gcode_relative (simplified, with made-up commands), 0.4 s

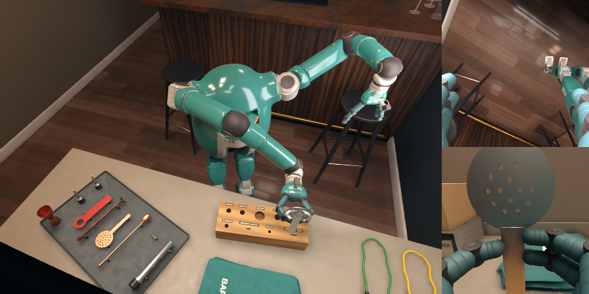R 596 82 216, 94 -34 0, -34 -94 -1, 17, tips 0 -20 130, 12 15 130, -12 14 130. L 259 480 308, 0 0 -100, 0 -100 0, 126, tips 0 75 145, 12 -74 147, -12 -74 147. Base. Camera 930 -223 1048, -64 11 -76, 18 98 -1

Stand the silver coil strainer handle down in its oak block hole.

T1 G91 G1 X0.0 Y0.0 Z0.0 A0.0 B0.0 C0.0 S2.0
M100 (base) -1.3 13.4 0.5
